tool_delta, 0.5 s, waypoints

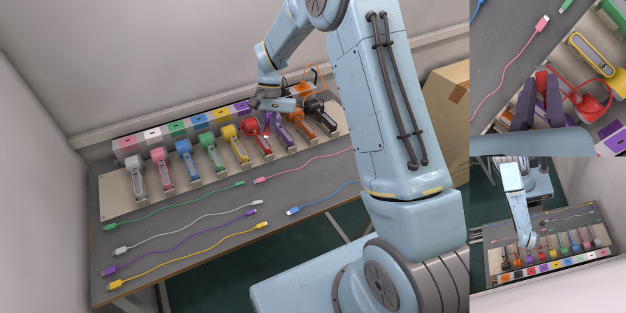R 48 508 576, -12 91 -41, -96 0 27, 15. Base. Camera 640, -6 73 68, 100 8 0

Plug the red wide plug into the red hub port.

R424528430506440462485 B500500500
